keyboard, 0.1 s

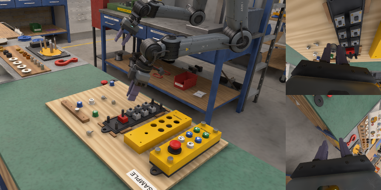R -109 381 1351, -53 84 -10, -80 -53 -26, 38. L -25 476 888, -33 94 -5, 25 4 -97, 20. Base. Camera 565, 2 47 88, 100 -5 0

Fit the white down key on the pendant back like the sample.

L> a1 r2 s10 i2 q7 l5 x20
